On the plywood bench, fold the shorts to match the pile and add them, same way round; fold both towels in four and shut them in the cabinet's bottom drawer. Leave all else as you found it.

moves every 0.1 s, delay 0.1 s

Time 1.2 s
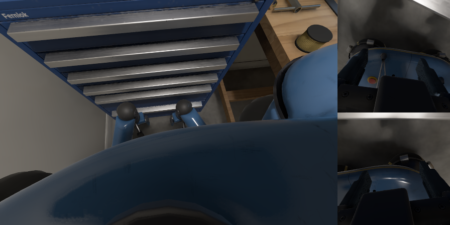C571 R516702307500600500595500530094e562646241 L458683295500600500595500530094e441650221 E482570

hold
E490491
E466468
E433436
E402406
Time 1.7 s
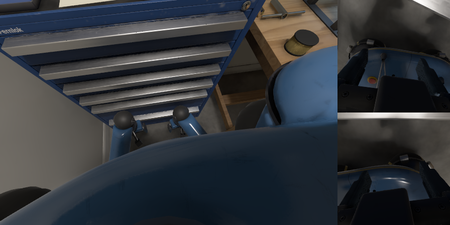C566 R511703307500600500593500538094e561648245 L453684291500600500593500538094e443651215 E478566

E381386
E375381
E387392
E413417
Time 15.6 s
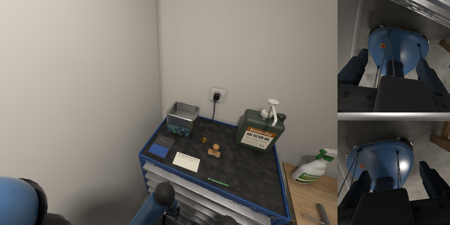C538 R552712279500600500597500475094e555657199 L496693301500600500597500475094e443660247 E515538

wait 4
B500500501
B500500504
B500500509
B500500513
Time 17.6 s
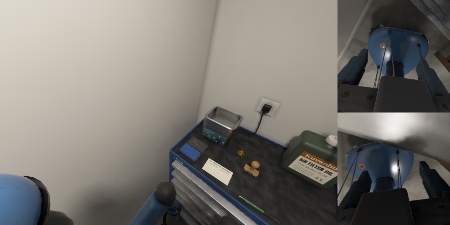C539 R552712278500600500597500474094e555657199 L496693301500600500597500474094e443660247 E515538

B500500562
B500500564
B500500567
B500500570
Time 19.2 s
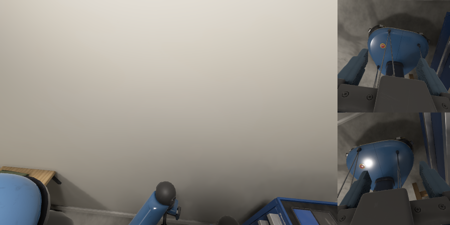C539 R552712278500600500597500474094e555657199 L496693301500600500597500474094e443660247 E515538

B500500585
B500500584
B500500583
B500500583
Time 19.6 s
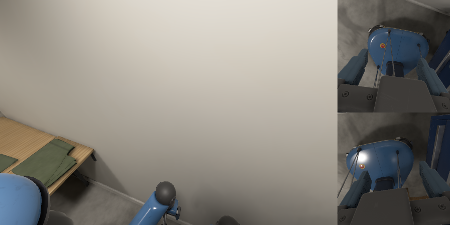C539 R552712278500600500597500474094e555657199 L496693301500600500597500474094e443660247 E515538

B500500582
B500500580
B500500579
B500500578
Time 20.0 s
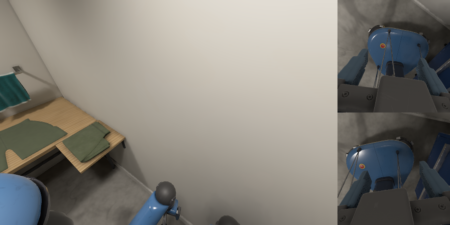C539 R552712278500600500597500474094e555657199 L496693301500600500597500474094e443660247 E515538

B500500576
B500500573
B500500571
B500500569
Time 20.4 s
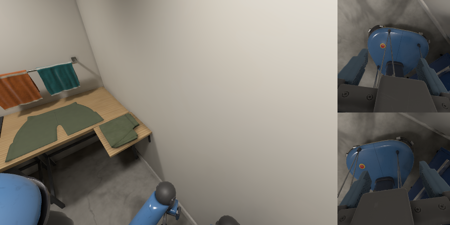C539 R552712278500600500597500474094e555657199 L496693301500600500597500474094e443660247 E515538

B500500566
B500500563
B500500560
B500500557
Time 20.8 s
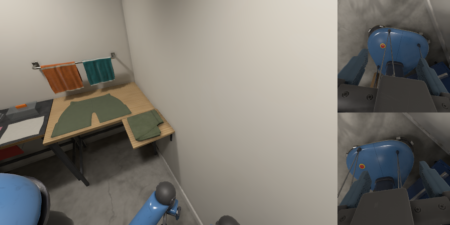C539 R552712278500600500597500474094e555657199 L496693301500600500597500474094e443660247 E515538

B500500554
B500500551
B500500547
B500500543
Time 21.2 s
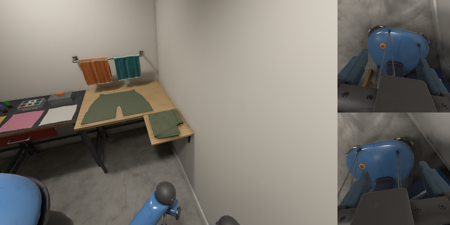C539 R552712278500600500597500474094e555657199 L496693301500600500597500474094e443660247 E515538

B500500540
B500500536
B500500532
B500500528
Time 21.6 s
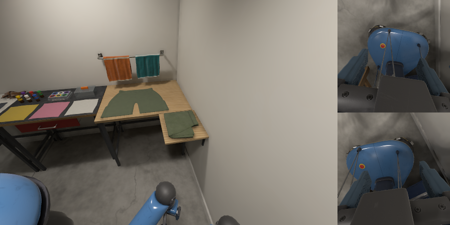C539 R552712278500600500597500474094e555657199 L496693301500600500597500474094e443660247 E515538

B500500524
B500500519
B500500515
B500500511
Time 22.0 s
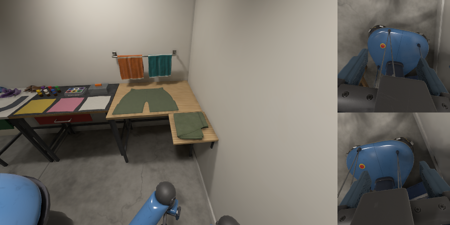C539 R552712278500600500597500474094e555657199 L496693301500600500597500474094e443660247 E515538

B500500507
hold
hold
hold
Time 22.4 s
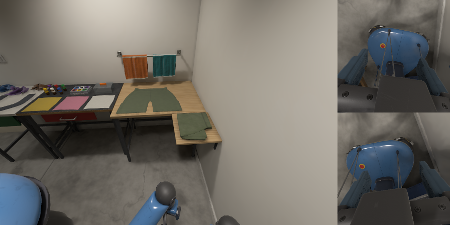C539 R552712278500600500597500474094e555657199 L496693301500600500597500474094e443660247 E515538

B501500501
B503502502
B507504503
B512505505
B516507507
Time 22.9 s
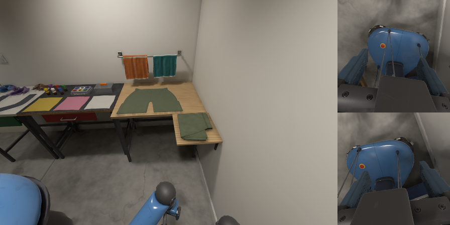C538 R552712279500600500597500474094e555657200 L496693301500600500597500474094e442660248 E515538

B519509508
B522511510
B525512512
B528514513
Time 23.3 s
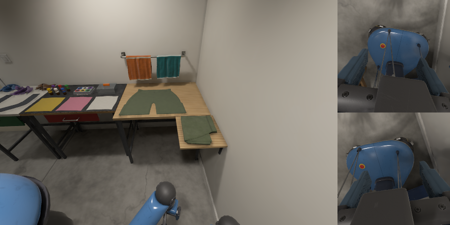C538 R552712279500600500597500474094e555657199 L496693301500600500597500474094e442660247 E515538

B531515514
B533516515
B536517516
B538519517
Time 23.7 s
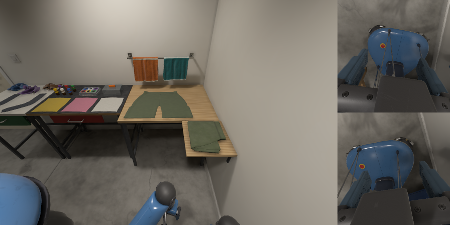C538 R552712279500600500597500474094e555657199 L496693301500600500597500474094e443660247 E515538

B540520519
B542521520
B544521520
B544521520
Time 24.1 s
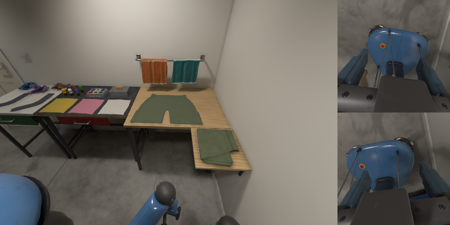C538 R552712279500600500597500474094e555657199 L496693301500600500597500474094e443660247 E515538

B544522520
B545522520
B545522521
B545522521
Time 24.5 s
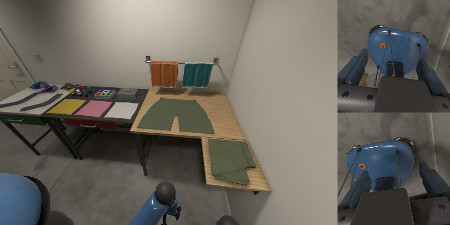C539 R552712278500600500597500474094e555657199 L496693301500600500597500474094e442660247 E515538

B544522520
B544522520
B543521520
B541520519
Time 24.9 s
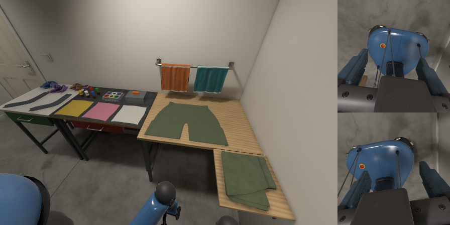C539 R552712278500600500597500474094e555657199 L496693301500600500597500474094e443660247 E515538

B539519517
B537518517
B535517516
B532515515
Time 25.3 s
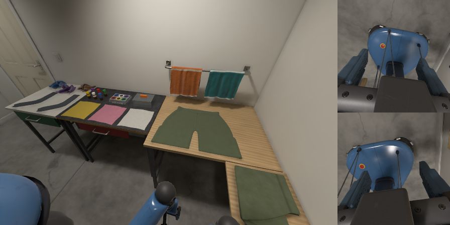C539 R552712278500600500597500474094e555657199 L496694301500600500597500474094e443660247 E515538

B529514513
B526513512
B523511511
B520509509
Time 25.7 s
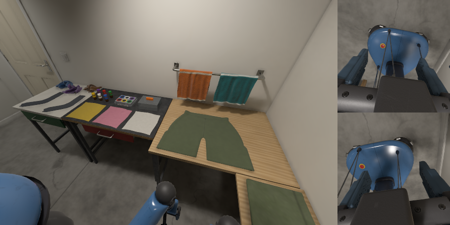C539 R552712278500600500597500474094e555657198 L496694301500600500597500474094e443660247 E515538

B517508507
B513506506
B509504504
B505502502
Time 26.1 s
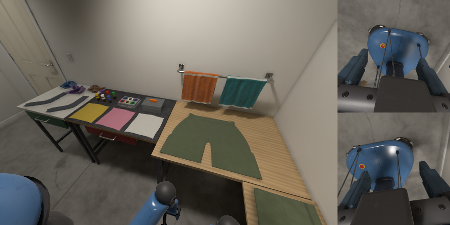C539 R552712278500600500597500474094e555657198 L496694300500600500597500474094e443660247 E515538

hold
hold
hold
hold
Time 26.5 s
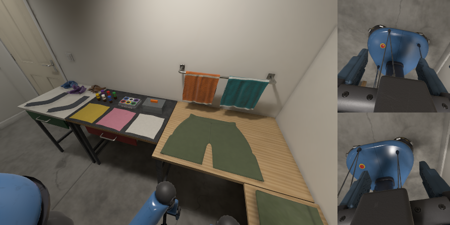C539 R552712278500600500597500474094e555657199 L496693301500600500597500474094e443660247 E515538

hold
hold
E488502
E461505
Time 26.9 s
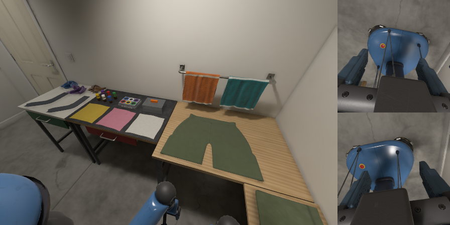C539 R552712278500600500597500474094e555657199 L496693301500600500597500474094e443660247 E515538

E430510
E411513
E412513
E435510
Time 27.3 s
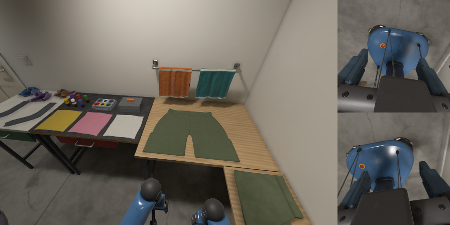C540 R538711290500600500600500498094e561656214 L479693298500600500600500498094e440660233 E501540

hold
hold
hold
hold
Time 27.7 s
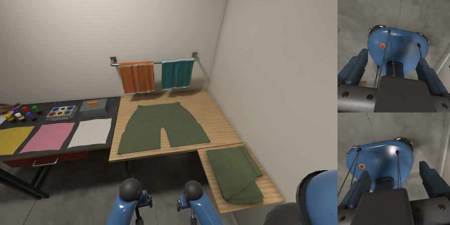C542 R524711298500600500598500520094e562655228 L464692293500600500598500520094e440659221 E488542

hold
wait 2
E489503
E464509
E433518
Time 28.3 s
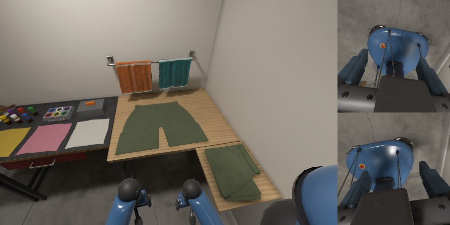C543 R522711298500600500597500523094e562655230 L462692292500600500597500523094e440659219 E487542

E409524
E403526
E418522
E449513
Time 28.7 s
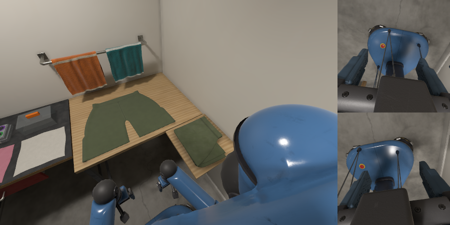C549 R495708303500600500582500557094e558653254 L442690275500600500582500557094e448657199 E465548

hold
hold
hold
hold
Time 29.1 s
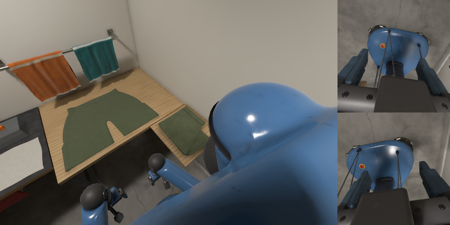C550 R486708302500600500574500567094e554652262 L437689268500600500575500567094e452656194 E458550

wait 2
R498497500500499501500 L493498501501499501500
R494493501501497501495 L484497503501498502495
R490488502502496502500 L474495504502497503500
R487485502502494502490 L466494506503496503490
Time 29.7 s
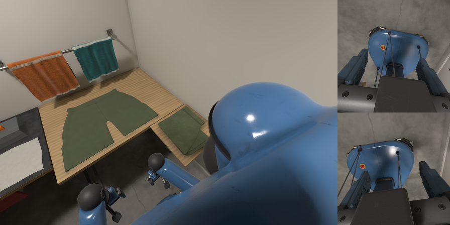C550 R484706303499600501573500568094e554653262 L433689268499600501573500568094e452656195 E458550

R484483501502493503500 L459493507504495504500
R481481500503493504495 L455492506504495505493
R480481499503493503500 L453492506504495506500
R479482498503492503495 L453492506504494506496
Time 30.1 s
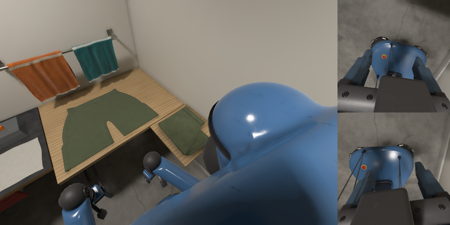C550 R477699303494600504566501575079e551654265 L416686271493600506569500573079e452657200 E458550

R479484497503492503500 L453492505505494506500
R478484496502492504496 L453492505505495506495
R478485495502492504500 L453492504504495505500
R478487493502492503500 L453493504504494505500
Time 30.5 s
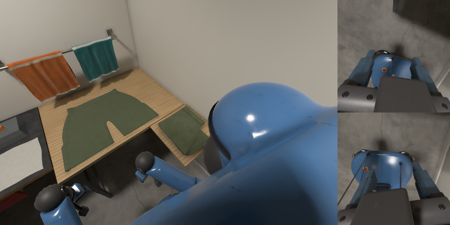C550 R468691302488599507556500583070e546655270 L395682273484598513562500578070e448657207 E458550

R478488491502492503500 L454493503503494505500
R477488490501491503495 L454493502501494504495
R476488490500490503500 L454493502501494503500
R475489488500490503500 L454494501501494503500
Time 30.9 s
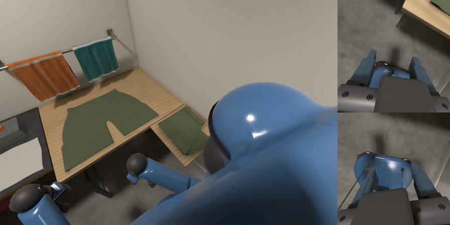C550 R458686298483598508545500589065e540656273 L374679275477596515555501584065e439655215 E458550

R474489486501489503500 L453494500501494503500
R473489486501489503495 L454494500501494503495
R471490485500490503500 L454493500502493503500
R471490483500490503500 L454493500502493503500
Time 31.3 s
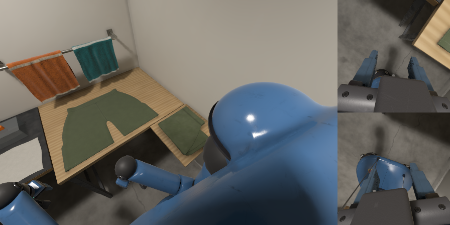C550 R446681292477597506529501596060e531657276 L353677275472595514547501588060e427652222 E458550

R470490482500490503500 L454494499501494503500
R469491481500490503495 L454495498501494503495
R468492479501490503500 L453494498501494503500
R468492478501490503500 L453494498501494503500
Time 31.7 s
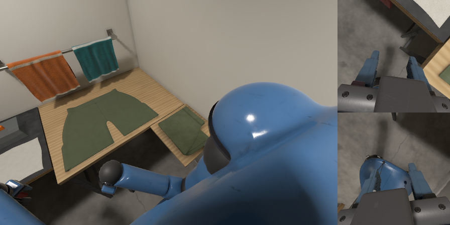C550 R432677284473596503514501599055e520656277 L332674275467593513537501593055e415646226 E458550

R467492477500490503500 L454495497501494503500
R467493476500490503496 L455495497501494503496
R469495477500491503500 L458495497501494503500
R472496479500492502500 L463496497501495503500
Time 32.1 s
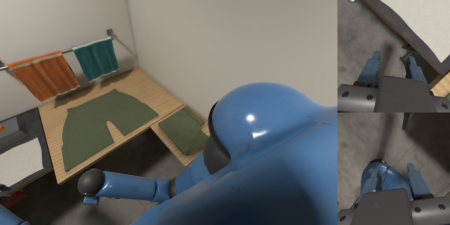C550 R418673274469595499498500600051e507654275 L311672274462592511529501596051e401637230 E458550

R479496484500494502500 L472497498501497502500
R486497489500495502500 L482497498501498501500
R493499495 L492498499
hold
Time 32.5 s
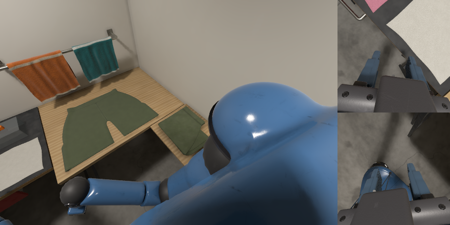C550 R408672267466594496488500599051e500651274 L298671272459591510523500597051e393630232 E458550

hold
hold
hold
hold
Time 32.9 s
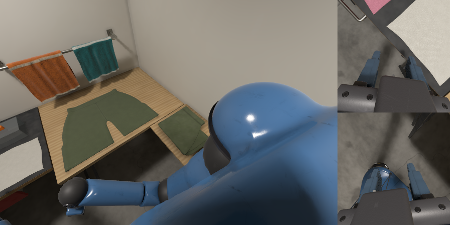C550 R407672266466594496488500599051e499651274 L297671272459591510523500597051e392630232 E458550

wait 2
E508500
E530499
E561498
E594497
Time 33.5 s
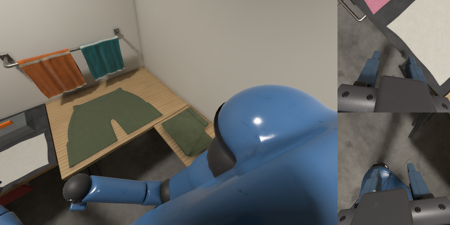C550 R410672273466594498495500600051e502651273 L301671286460591513530500595051e393630239 E462550

E620496
E634496
E634495
E620496
